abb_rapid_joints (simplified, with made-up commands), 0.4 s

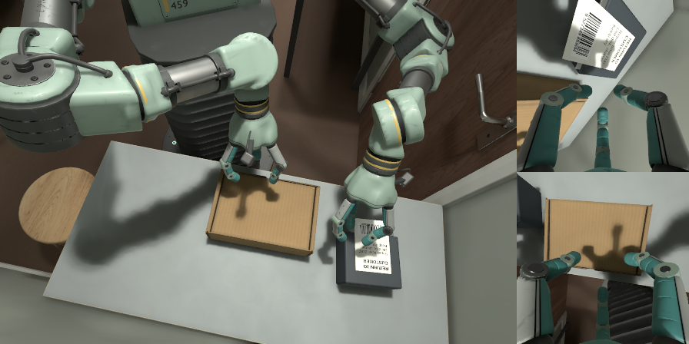R joints 101 9 -104 117 -137 102 42, 444 11 950, 36 -6 -93, -76 -60 -26, 72, tips 0 -45 146, 37 23 146, -38 22 147. L joints 64 39 -61 100 -148 84 62, 632 158 938, 54 -30 -79, 76 58 29, 38, tips 0 27 147, 23 -14 146, -23 -14 146. Torso joints 357. Base. Camera 675 -84 1534, -35 16 -92, 32 95 4
T_ROB_R: MoveAbsJ [100.9,8.5,-103.7,116.8,-136.9,102.0,42.1], v10, fine, tool0;
T_ROB_R: g_MoveTo 72.0;
T_ROB_R: Set_thumb [0.0,-44.8,146.4];
T_ROB_R: Set_index [36.8,22.6,146.5];
T_ROB_R: Set_middle [-38.3,21.9,146.8];
T_ROB_L: MoveAbsJ [64.3,39.3,-60.7,100.3,-147.7,83.5,62.4], v10, fine, tool0;
T_ROB_L: g_MoveTo 37.6;
T_ROB_L: Set_thumb [0.0,27.1,146.8];
T_ROB_L: Set_index [23.1,-13.5,146.4];
T_ROB_L: Set_middle [-22.8,-13.6,146.5];
Set_torso [357.0];
Set_base [0.0,0.0,0.0];

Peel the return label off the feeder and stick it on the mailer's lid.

T_ROB_R: MoveAbsJ [101.4,9.0,-103.4,116.8,-136.3,102.0,41.5], v20, fine, tool0;
T_ROB_R: g_MoveTo 72.9;
T_ROB_R: Set_thumb [0.0,-44.9,146.4];
T_ROB_R: Set_index [38.6,22.7,146.4];
T_ROB_R: Set_middle [-38.4,22.1,146.8];
T_ROB_L: MoveAbsJ [52.3,53.1,-53.3,112.3,-149.3,72.9,68.0], v300, fine, tool0;
T_ROB_L: g_MoveTo 37.9;
T_ROB_L: Set_thumb [0.0,27.1,146.9];
T_ROB_L: Set_index [23.3,-13.5,146.5];
T_ROB_L: Set_middle [-23.2,-13.9,146.6];
